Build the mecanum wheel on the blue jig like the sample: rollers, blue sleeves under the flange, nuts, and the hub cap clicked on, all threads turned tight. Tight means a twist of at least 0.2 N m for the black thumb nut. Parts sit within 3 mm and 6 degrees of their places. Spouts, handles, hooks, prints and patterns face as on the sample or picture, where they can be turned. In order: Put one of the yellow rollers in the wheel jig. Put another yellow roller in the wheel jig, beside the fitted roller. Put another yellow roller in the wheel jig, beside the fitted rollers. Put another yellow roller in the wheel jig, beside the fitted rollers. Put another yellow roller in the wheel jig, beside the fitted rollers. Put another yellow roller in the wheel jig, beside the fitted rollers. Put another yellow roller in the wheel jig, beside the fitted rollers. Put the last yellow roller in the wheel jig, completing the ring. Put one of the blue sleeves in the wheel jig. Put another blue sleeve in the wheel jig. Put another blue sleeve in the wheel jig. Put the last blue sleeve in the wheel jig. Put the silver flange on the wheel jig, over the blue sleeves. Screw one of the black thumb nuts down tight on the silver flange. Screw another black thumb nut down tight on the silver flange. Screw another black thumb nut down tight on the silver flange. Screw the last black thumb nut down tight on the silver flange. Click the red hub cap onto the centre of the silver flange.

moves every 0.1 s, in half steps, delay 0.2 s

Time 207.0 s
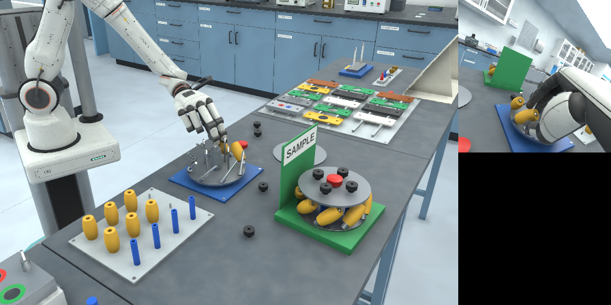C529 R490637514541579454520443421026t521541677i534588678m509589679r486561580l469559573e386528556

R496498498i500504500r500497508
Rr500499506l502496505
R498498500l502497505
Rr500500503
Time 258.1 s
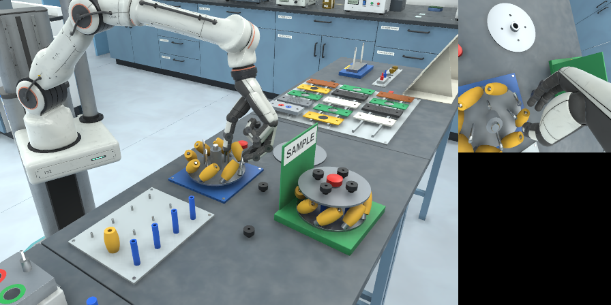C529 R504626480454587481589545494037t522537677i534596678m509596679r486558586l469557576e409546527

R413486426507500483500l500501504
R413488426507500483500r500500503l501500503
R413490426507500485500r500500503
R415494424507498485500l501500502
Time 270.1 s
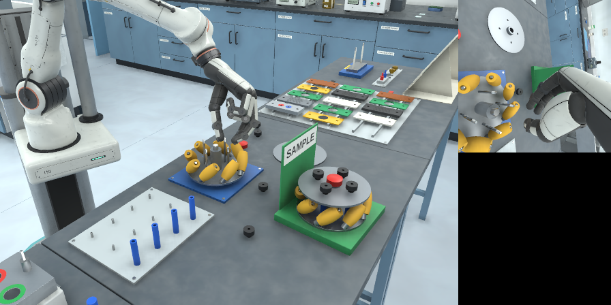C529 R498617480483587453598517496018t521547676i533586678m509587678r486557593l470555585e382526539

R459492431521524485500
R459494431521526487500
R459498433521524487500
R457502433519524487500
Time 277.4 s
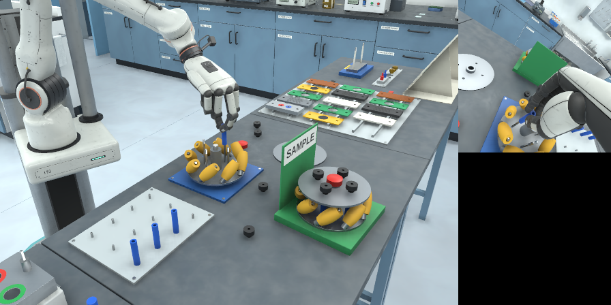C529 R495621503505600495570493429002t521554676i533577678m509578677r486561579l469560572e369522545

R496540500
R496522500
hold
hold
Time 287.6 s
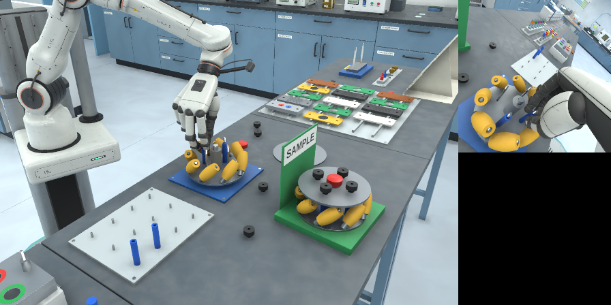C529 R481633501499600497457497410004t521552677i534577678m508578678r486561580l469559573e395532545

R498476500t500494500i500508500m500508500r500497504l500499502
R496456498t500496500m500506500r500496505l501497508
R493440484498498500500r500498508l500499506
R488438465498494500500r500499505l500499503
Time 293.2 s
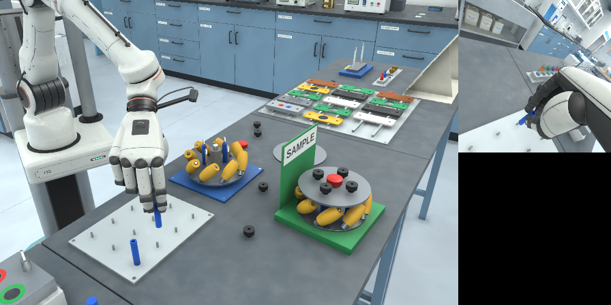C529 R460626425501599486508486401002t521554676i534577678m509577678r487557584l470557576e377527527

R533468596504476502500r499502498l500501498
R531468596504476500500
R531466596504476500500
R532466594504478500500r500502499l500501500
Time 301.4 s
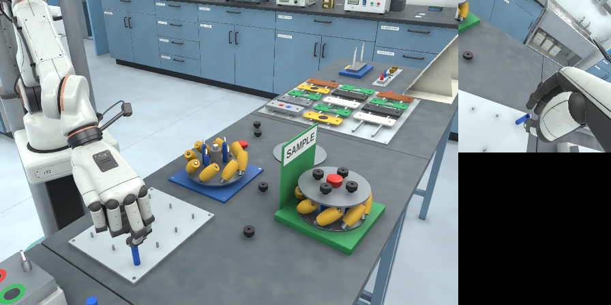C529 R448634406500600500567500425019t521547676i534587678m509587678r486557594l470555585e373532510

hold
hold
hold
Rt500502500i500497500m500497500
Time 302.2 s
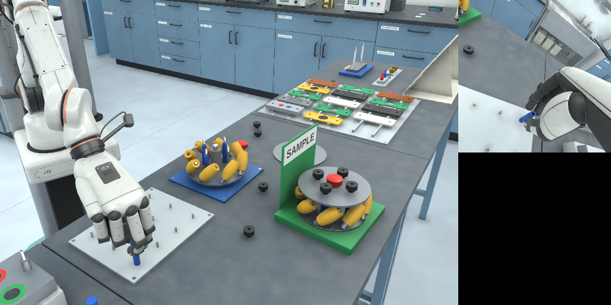C529 R448639406500600500567500425012t521549676i534583678m509583678r486557594l470555585e374533509

Rt500503500i500494500m500495500
Rt500499501i500494500m500495500
Rt500502499i499498499m500499499
Rt501507497i499498498m500499498r500500498l500501498
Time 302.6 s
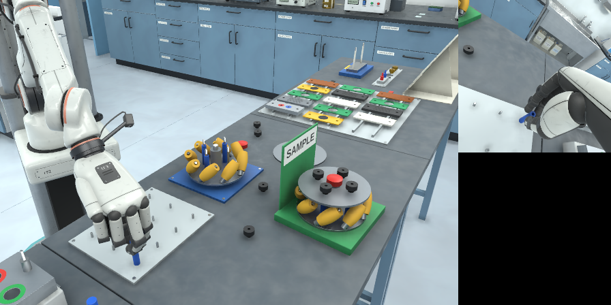C529 R448639406500600500567500425004t521551677i534577679m509577678r486557594l470555585e374533509

Rt501512496i499498498m500498498r500500496l501500496
R500494500i499496498m500496498r500500496l501501496
R498476500t501508498r500500496l501501496
R500456504r500500496l501501496
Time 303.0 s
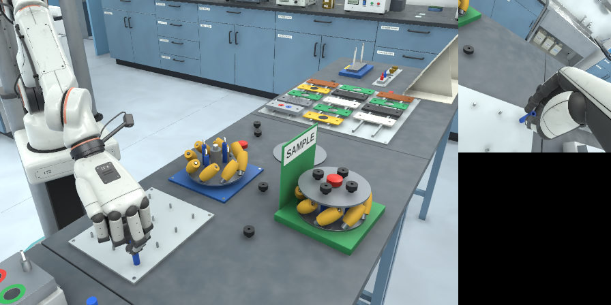C529 R448639406500600500567500425002t521553676i534577678m509577678r486557591l470556582e374533509

R507440516498494500500r500500496
R516440533500486500500r500501496l500500497
R530454556500476500500r499501496l500500497
R541470573500468498500r499501496l500501497
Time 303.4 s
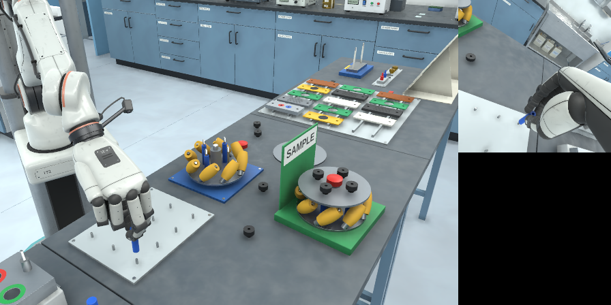C529 R450629408500600499569499428002t522554676i534576678m509577677r486557586l471557577e372531511

R546478581500464498500
R546476583502464498500r500502498l500501498
R546476583502464498500
R546476583502464498500t500507498r500502498l500501499
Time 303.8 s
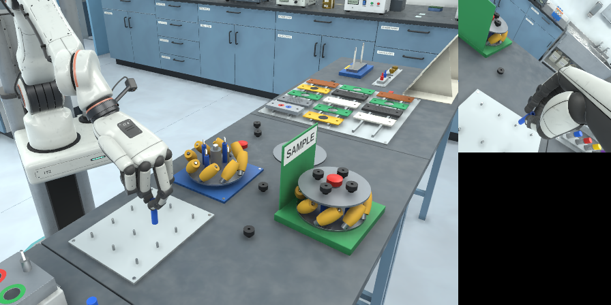C529 R459622423501600499584498446001t522554676i534576678m509577678r486558582l470558574e371528518

R546478581502464498500
R546478581502464498500
R546476581502464498500
R546474581504464498500
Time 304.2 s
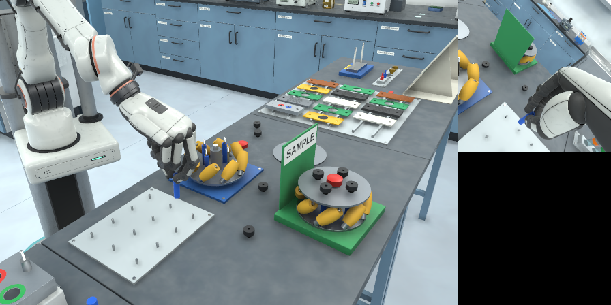C529 R470618441502600499595498470002t522554676i534576678m509577677r486560580l469559573e371527523

R546476583504464498500
R544478581502464496500
R546478581502464496500
R546476583502464498500
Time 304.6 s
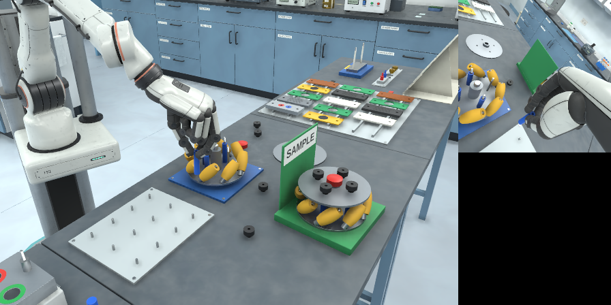C529 R480613458503600500600497497002t522554676i534576678m509577677r486560580l469559573e373526525

R546476581502466498500
R546476581502466498500
R543480577502466498500
R537488568502470498500
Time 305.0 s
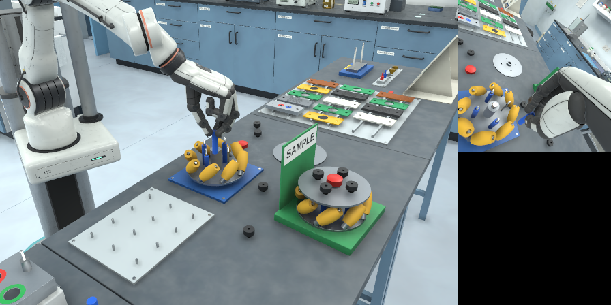C529 R491608476504600500597496523002t522554676i534576678m509577677r486560580l469559573e377527527

R523506545504480498500
R507526520
R498522502502498500500
hold
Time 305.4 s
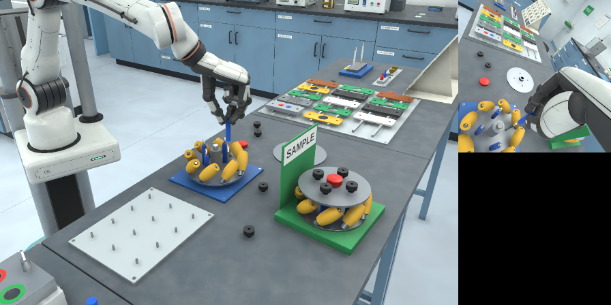C529 R498608488505600501591495541002t522554676i534576678m509577677r486560580l469559573e382529527

R498498500
hold
R496500500
R494508500502500498500
R494518500504500498500
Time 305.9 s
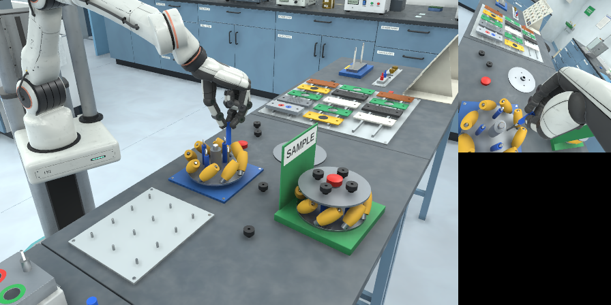C529 R498610488505600502591495541002t522554676i534576678m509577677r486560580l469559573e383530526

R496522500t499507498i499497499r499501499
R496518500
R496510502
Rt499504499i499498500m500497499
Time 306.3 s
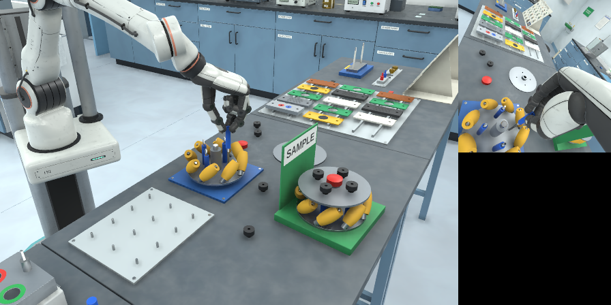C529 R498613488505600504591494541002t522554676i534576678m509577678r486560580l469559573e383530525

hold
hold
R498520500r500501500
R498544500
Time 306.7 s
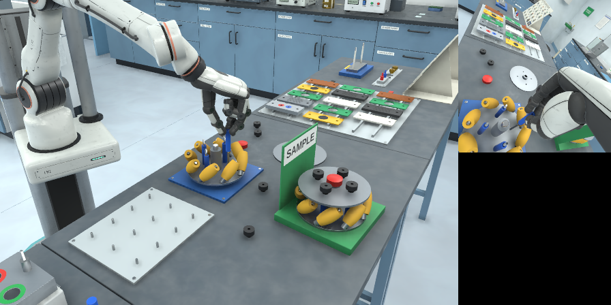C529 R498615488505600504591493541002t521553676i534576678m509578678r485561579l469559572e383530525

R498560500
R496560500
R496554500
R496540500
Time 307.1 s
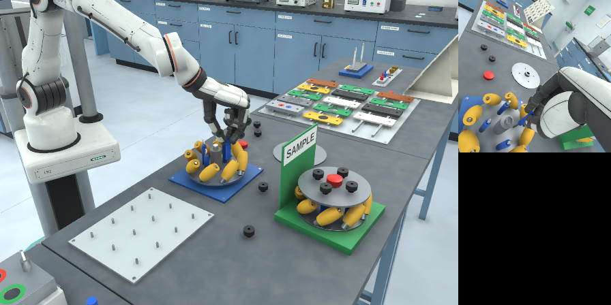C529 R498623488505600504591494541002t521553676i534576678m509578678r486561580l469559573e385531524

R496520500
hold
hold
hold
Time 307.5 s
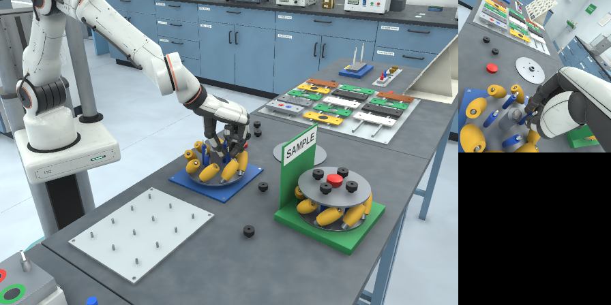C529 R497633488505600504591494541002t521553676i534576678m509577678r486561580l469559573e387533523

hold
R498496502t500503499i500499499m500498499
Rt500499500i500499500m500499500
R498496500i500501500m500501500
Rt500499500i500502500m500502500
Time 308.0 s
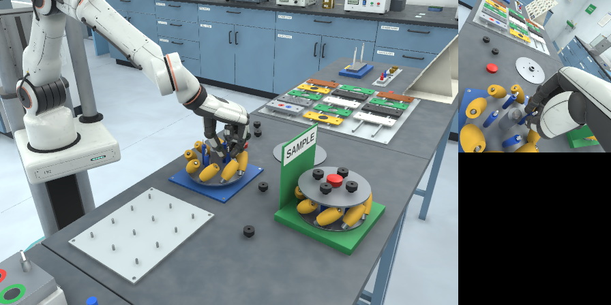C529 R498632488505600504591494541003t521552676i534576678m509577678r486561580l469559573e387532523

Rt500498500i500503500m500503500
R496494500t500497500i500503500m500503500
R496480502t500495500i500508500m500506500r500497504l501498503
R498460502t500497500r500498504l501496505
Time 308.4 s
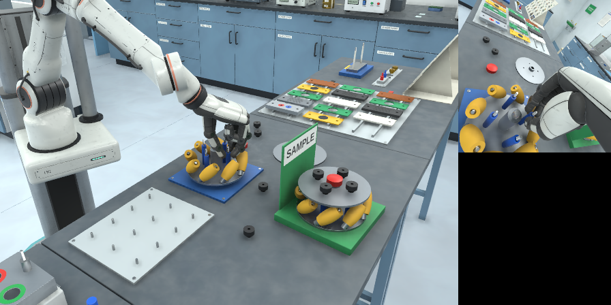C529 R498632488505600504591494541008t521550676i534579678m509580678r486561580l469559573e387533523

R498444500t500499500i500504500r500497509l501498507
R498436500t500501500
R498442500r500500505l501500503
R498458500r500500503l500500502
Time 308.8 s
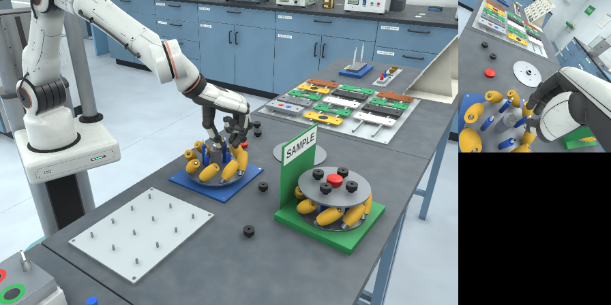C529 R498623488506600503591493541017t521547676i534586678m509585678r486558587l469556579e385531524

R496478500r500500503l500500502
Rr500500503l500500503
Rr500500502l501500502
Rl501500502
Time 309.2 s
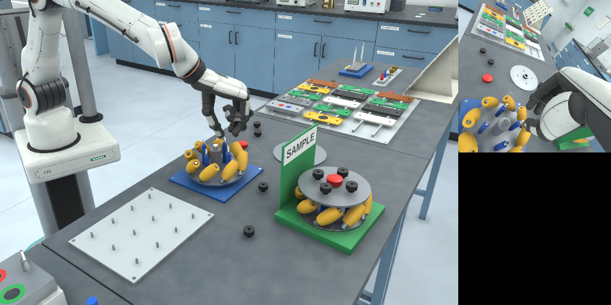C529 R497616488505600504591494541017t521547676i534585678m509586678r486558592l469556582e384530525

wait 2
Rt500498501i500503501m500499499
Rt500485503i499519504m499490492
Rt500465504i499541504m498475466
Rt500449499i490546499m499477443
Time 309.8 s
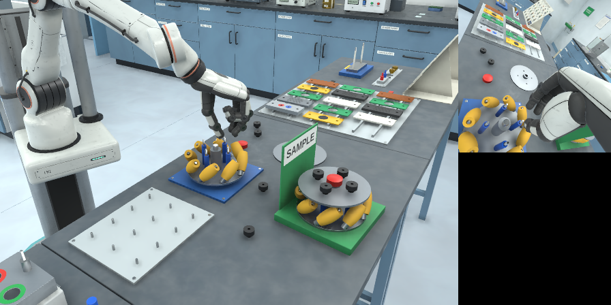C529 R497616488505600504591494541019t521546677i534588679m509584677r486558594l470556585e383530525

Rt501459497i491539494m501492446
Rt501473495i492522494m502500470
Ri496509497
Rm500501495
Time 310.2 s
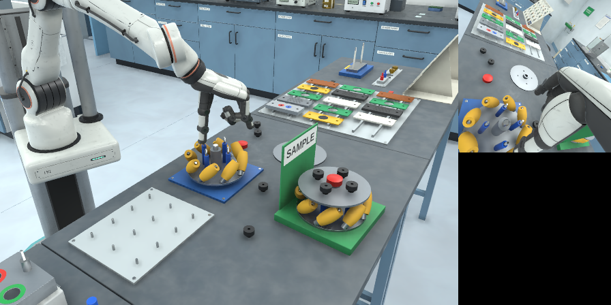C529 R497616488505600504591494541089t521492677i525644678m508561613r486558594l470556585e383530525

Ri499502499
R502498504t500506501i500494501
R511502509500502500500t500511501i500488501
R519508515500506500500t500513501i500490500
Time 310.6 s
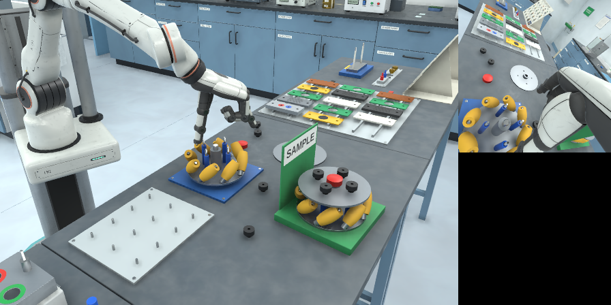C529 R498616488505600504591494541098t522485675i522646677m509562606r486558594l470556585e383530525

R525512518498508500500t500512500i500492499
R532514522498508500500t499512500i499491499
R538516527500508500500t499512500i499488500
R540520527500510500500t500512500i500488500
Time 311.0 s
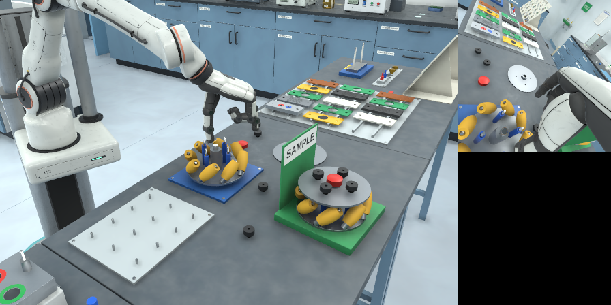C529 R503619491505600503593494537073t522502677i522631678m509562605r486558594l470556585e386531526

R544520529498512500500t500511500i500487499
R544518531498512498500t500509499i500488492
R544518531498512498500t500509494i501488484
R544520529500510500500t500509486i502489481
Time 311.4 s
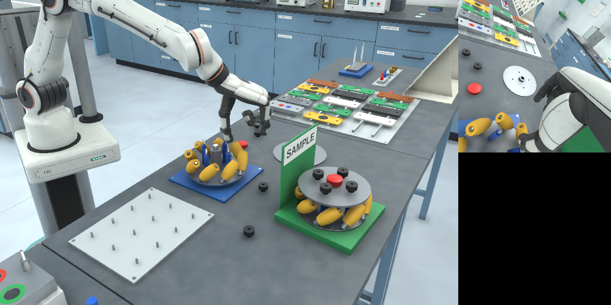C529 R513623497503600503595496530049t521517677i521613677m509562605r486558594l470556585e391533527

R546520529500510500500t501508484i502490488
R546520529498512498500t500503491i501497495
R544520531498512498500t501506491i500497499
R544520531498510500500t501505494i500498500
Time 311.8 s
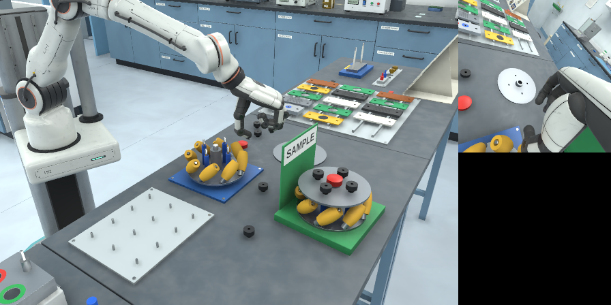C529 R523628503503600502598497522030t522529661i524598657m509562605r486558594l470556585e397537528

R544518531498510500500
R546518531498512498500t501502499
R544520531500512498500t501502500
R544520531500510500500
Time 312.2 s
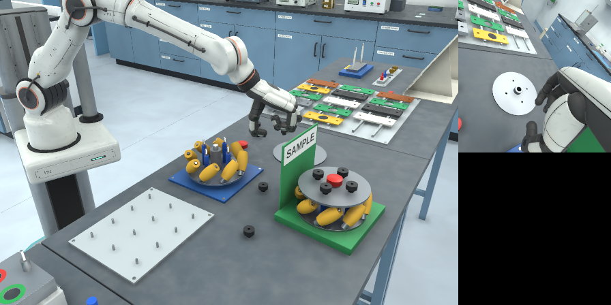C529 R533633510501600501599499514024t523534654i524596657m509562605r486558594l470556585e404541530

R546520529498510500500t500503500i500497499m500500499r500500499l500500499
R546520529498512498500i500499500m501500500r500499500l500499500
R544520531498512498500i500498499m500500499
R542518531498510500500i500501500m500500501r500500501l501500500
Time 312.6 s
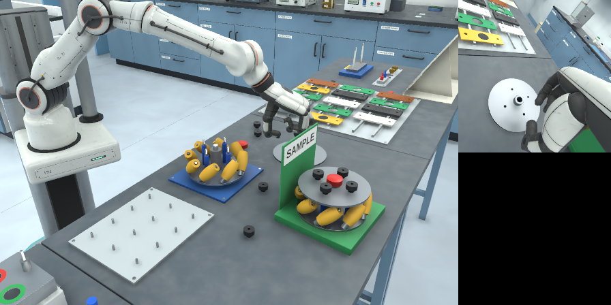C529 R544638516500600501600500505020t524537655i524595656m509562605r486557593l470556584e412548533

R540518527500510500500
R534522522500508498500
R519526513
R507524508500502498500
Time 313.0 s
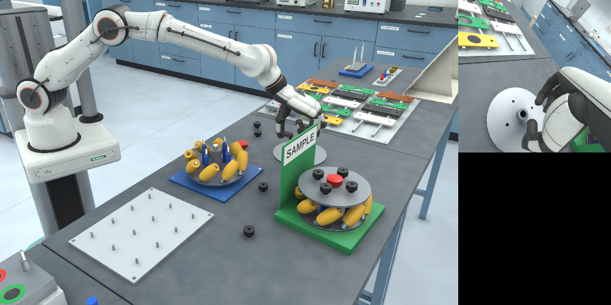C529 R554643522499600501600501497019t524538654i524596656m509562606r486557594l470555584e420556536

R500518502
R498512500
hold
hold
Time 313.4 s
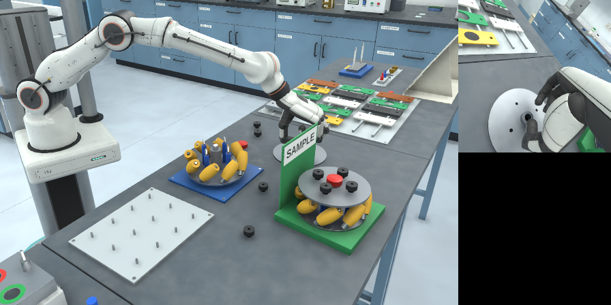C529 R556648523500600500600500496019t524538654i524596656m509562606r486557594l470555584e423560537

hold
hold
hold
R496496500
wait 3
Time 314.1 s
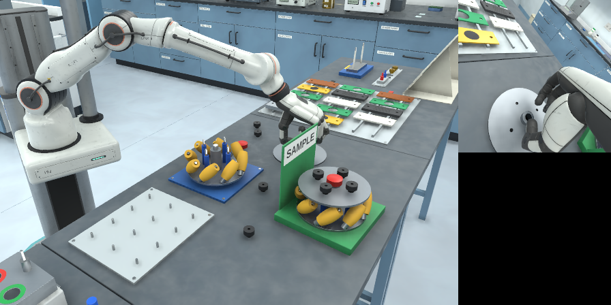C529 R556649523500600500600500496019t524538654i524596656m509562606r486557594l470555584e423560536

R494516502
R490532505498500500500
R490536505
R496526502500500500500
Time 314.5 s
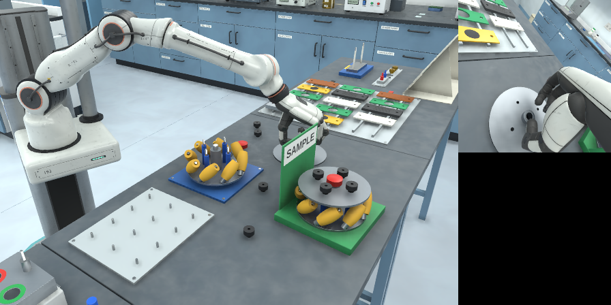C529 R555651523500600500600500496019t524538654i524596656m509562606r486557594l470555584e423560536

R498514500
hold
hold
Rt501505500i500496501
